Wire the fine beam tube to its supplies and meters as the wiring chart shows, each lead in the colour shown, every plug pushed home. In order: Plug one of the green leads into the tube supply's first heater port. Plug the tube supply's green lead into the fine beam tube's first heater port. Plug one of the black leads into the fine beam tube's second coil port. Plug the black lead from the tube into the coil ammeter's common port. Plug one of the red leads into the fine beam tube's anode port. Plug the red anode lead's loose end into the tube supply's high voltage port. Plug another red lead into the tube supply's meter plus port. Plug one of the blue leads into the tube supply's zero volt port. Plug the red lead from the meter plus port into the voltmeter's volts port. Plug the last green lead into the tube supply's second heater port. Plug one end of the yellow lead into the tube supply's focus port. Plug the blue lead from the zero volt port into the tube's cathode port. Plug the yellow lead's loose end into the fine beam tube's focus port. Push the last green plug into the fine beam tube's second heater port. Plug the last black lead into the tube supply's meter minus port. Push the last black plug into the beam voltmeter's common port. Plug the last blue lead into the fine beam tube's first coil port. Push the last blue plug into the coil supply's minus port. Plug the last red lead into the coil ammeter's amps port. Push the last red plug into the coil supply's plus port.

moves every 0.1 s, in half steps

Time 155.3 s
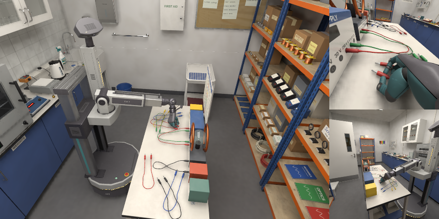C536 R530792579543588480452504412000t520537603i521558603m507532576r492529570l484530560e495745612

R503468498500496500500t499508495m500499496r500499496
R503438501500486500500t500507496i499492496m500500496r500500496l500501499
R507434512498472501500t500504497i499495498r500500496l500501499
R520452528496456500500t500503497i499496498m500501498l500501499
R529480534494452502500t500504497i501494497m500501498r500500497
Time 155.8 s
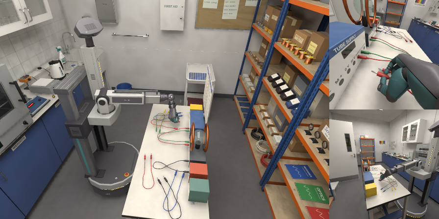C536 R532780582545588489471502404000t518537604i519559604m507532571r492528566l483531557e490734612

R533508526496462500500t500505496i501493496r500500497
R535522514497478499500t500506496i501492495
R530522502t501507496i502491495
R519516497t501506497i502492496l501500500
Rt500503498i501495498r500501498
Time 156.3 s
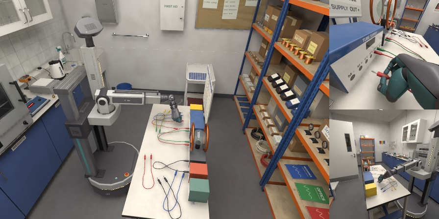C536 R540783586546588495489500401000t519537604i519558603m507533570r492528565l483531557e492738613

Rt500503498i500496498l501500501
Rm500500501
hold
hold
R513500499502500503500
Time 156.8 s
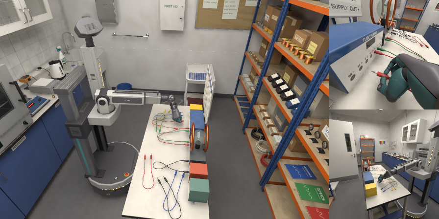C536 R540783586547588495489500401000t519537604i519559604m507533571r492529564l483531556e492738613

R525500498503502508500
R531500497501504509500
R529500498500504507500
R524500497
R519500497
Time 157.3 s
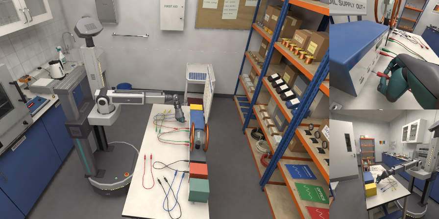C536 R547783586541591494487500401000t519537604i519559604m507533571r492529564l483531556e502737613

R515500498
R511500498
hold
hold
hold
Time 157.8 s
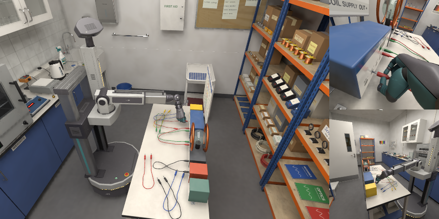C536 R549783586541591495487500401000t519537604i519559604m507533571r492529564l483531556e504737613

hold
hold
hold
hold
R506500498
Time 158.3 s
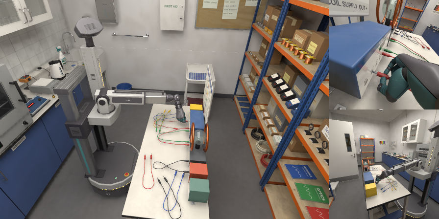C536 R549783586541591495487500401000t519537604i519559604m507533571r492529564l483531556e504737613

R511500498t500506496i502492495m500500502r500501500l500500503
R514500496t500510494i502489492
R517500496t501511493i503487491m500500501r500500499l500500501
R519502497t502514492i501486491m500500499
R521504499t504516489i500486490m500500498r499499497
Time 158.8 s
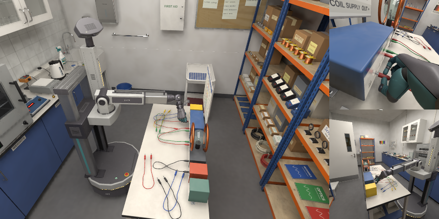C536 R552783585541591494487500401000t516537604i520557602m507533572r492529565l483531558e508737613

R519504497t505519487i503484488l501500500
R521504496t506521485i504482486
R518504495t506523482i505480484
hold
Rt505522482
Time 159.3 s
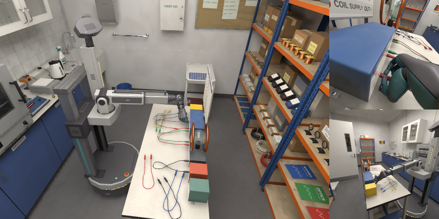C536 R554783585542591494487500401000t516538604i519557602m507533570r492529564l483531557e510737613

hold
R512504497501500502500
hold
Rt504518487i504484488r500500499
R503506498t501506496i501494496l501500500
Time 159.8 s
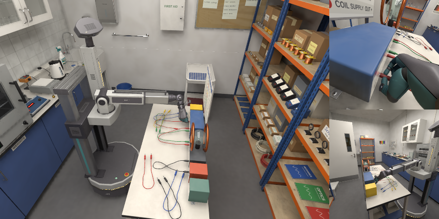C536 R555783585541591495487500401000t515538604i519557603m507533570r492529564l483531557e510737613

R496506498t500499500i500501500r499500500l499500500
Rr499500500l500500501
R498504497t500498500i500501501r499500500l500500501
R497504499500500500500t499498500i499501501r501500500l501500500
R496504498t499497500i499503501
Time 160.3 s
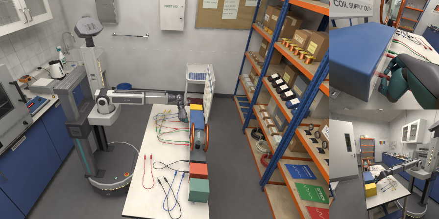C536 R554784585541591495487500401000t516536604i519558603m507533570r491529564l482531557e509737613

R487502499500498496500t500494501i499506502m500500504r500500503l501500504
R478500500500496493500t501494501i499507502m500500507r499501506
R474498500500496493500t501497500i499504501m499502511l500501509
R476498499498498494500t502500499i500501500m499503507l500501505
R485498498m500502505r500501503l500500506
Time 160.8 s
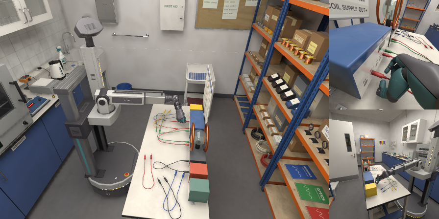C536 R549783585546589495489500401005t517530604i518565605m506534580r491530571l482531563e501738613

Ri500499500m500501503r500501503l501500505
Rm500501503r500501503
R502502499t500503500i500497500m500502505r500501505l500502505
Rt500505500i501495499
hold
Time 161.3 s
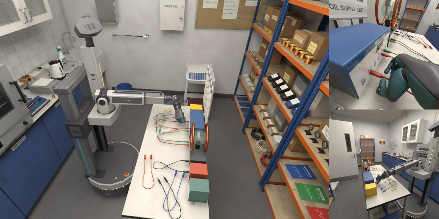C536 R548783585546588495489500401002t518533604i518563605m507536585r492531578l482532569e500738613

Ri501495499
Ri501495499
Rt500501500
Rt500502500i501496499
Rt500503500i500496499
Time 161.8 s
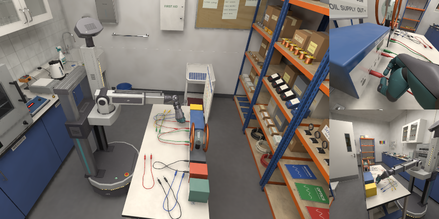C536 R548783585546588495489500401000t518536604i520556603m507537586r492531578l482532570e500738613

Rt500504500
Rt500502500i499500500
R503500498t501504498i501496498m500499499r500499498l501500499
R506502498m500498497r500499496l501500498
R511502498m500498496l501499497
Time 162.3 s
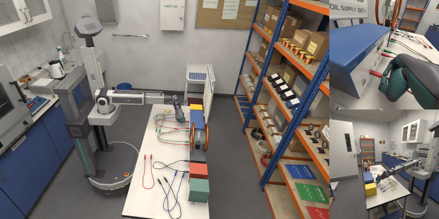C536 R548783585546588495489500401000t517538604i520553602m507536585r492531577l482532569e501738613

R512502497t501505497i501495497m500499496r500499496l501499497
R517504496t501506497m500499497r500499496
R517504496t501507496i501494496m500499497r500499496l501500498
R519504497m500499497l501500498
hold
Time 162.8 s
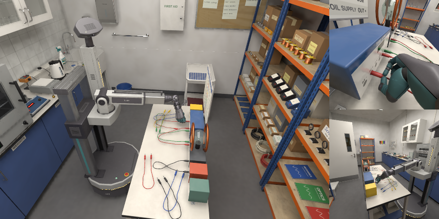C536 R549783585546588495489500401000t517538604i521553602m507534581r492530573l483531565e502738613

Rt501509495i500493496m500500497r500500497l501500498
R519502497500498500500
Rt501510494i500492495r500500497
Rt502511494i501491495m500499498r500500497l501500499
hold
R513504499t502510494i501493496m500499499
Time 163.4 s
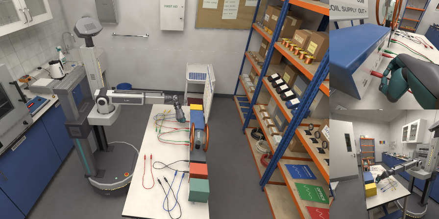C536 R549783585547588495489500401000t516538604i520553601m507533576r492530569l483531562e502738613

R502504499t502502497i500501500m500501503r499500503l500500502
R497504499t501493500i498511503m500500506r499500505
R497504499t501491500i498514504m500500507r499500506l499502509
R494494499t500489503i498515504m500501506
R490478499t501494502i499507502r500501503l500501506
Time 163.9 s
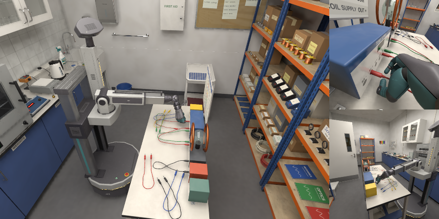C536 R548783585547588495490500401005t517530604i518566605m507533583r491530576l482532568e500738613

R481468500t500498500i499502500r500501502l500501502
R471464502i500499500m499502503r500501501
R468468501m499501502
R472478501m500501502l501500501
R484488501m500501501
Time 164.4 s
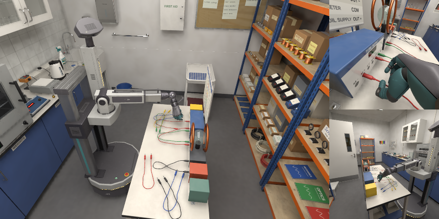C536 R541775586547588495490500401009t517528604i518568606m506535586r491531578l481533570e493731613

hold
Rm500501500
hold
R501500497
hold
hold
R501500497
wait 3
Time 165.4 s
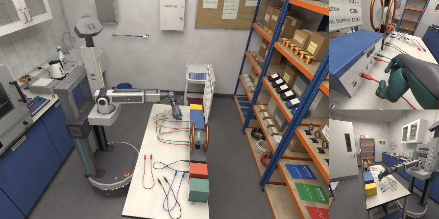C536 R540774586547588495490500401009t517528604i518568606m506536587r491531578l482532570e492730613

R496500517501494502500
R491502541500486504500
R483502570499476506500
R478504592500468507500
R477514590502472506500
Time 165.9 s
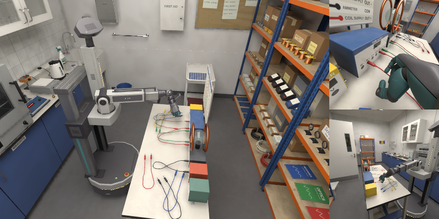C536 R537775598544590501503499400009t517528604i518568606m506536587r491531578l482532570e486730622

R481522574502478506500
R489526547
R494524525501496502500
R499516510
hold
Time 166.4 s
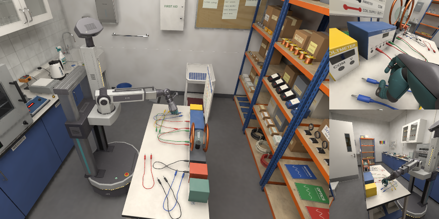C536 R533781613540591506517500401009t517528604i518568606m506536587r491531578l482532570e482734630

R501500497
hold
hold
hold
R512512500503494498500i500499500
R521524503504488495500t501503499i501496498m500499499r500500498l500500499
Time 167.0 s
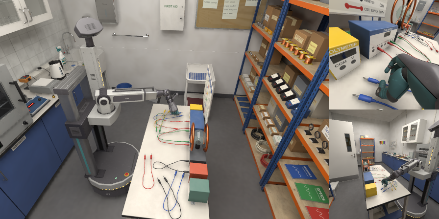C536 R535782613541591509520501402009t517528604i518567606m506536587r491531578l482532570e482735629

R528534503506484491500t500501500i500498500m500500501r500501500l500500501
R529538505506482491500t500502499i500497499m499500500r500500499l501500500
R521536503504488495500t501506498i501494498m500499497r500499497l501500498
R509534499503496498500t500499500i500499500m500501500r500499500l501500500
R503528498t500499501i500501501m500501501r500500501
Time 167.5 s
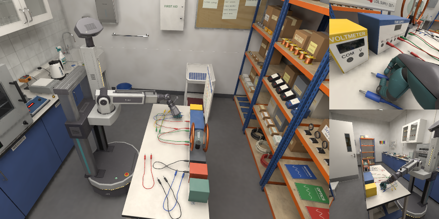C536 R540792615544588517529504404002t518532603i519562604m506536585r492531577l482532569e483743626

R501522497m500501502r500501501
R499516498i499504502
Rt499502501i499498501
Rt499504501i500497501
hold
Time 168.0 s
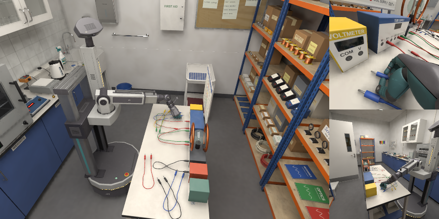C536 R540793615544588517529503405000t520533603i519559602m506536587r491532578l482532570e483745626

Rt498504501i500497501
Rt498502500i500500501
R504514500500500500500t498506498i500496499m500499497r500499497l501500498
Rt499510496i502492496m500498496r500499496l501499496
Rt499511496i502491496m500498496r500499496l502499496
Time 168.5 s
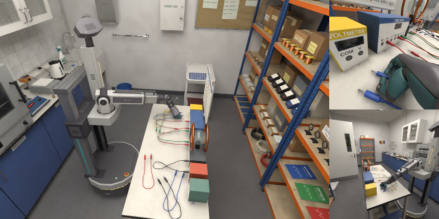C536 R540793615544588517530503405000t520536603i520557602m506536584r491531577l482532568e483745626

Rm500498496r500499496l502499496
Rt499510495i500490495m500498496r500499496l502500496
R503512498m500499496r500499496l501499496
Rt499510495m500499496r500499496l501499496
Rm501499496r500499496l500499496
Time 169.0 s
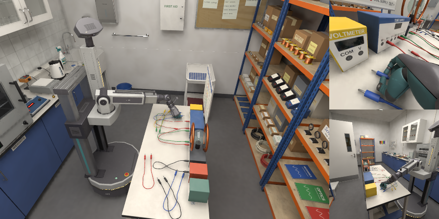C536 R540793615544588517530504405000t520537603i520557602m506533578r492530571l484530561e483745626

Rm501499496r500499496
R503504498m500499496r500499496
R503490498m500499496r500499496l500501499
R503464498500506500500
R500434496500514500500t499508496i501492496m500500497r500500496l500501499
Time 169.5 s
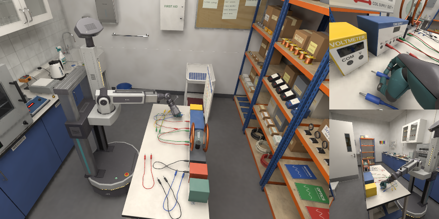C536 R540787614545588516526504404000t519537604i519558603m507532572r492528567l483530558e483742626

R499414479506522501500t499506496i501493496
R495404451514528503500t500507495i502492495m500501498r500500497
R484422423518530503500t501509495i502491495r500500497
R465464397520530502500t501509494
R463504386520528502500
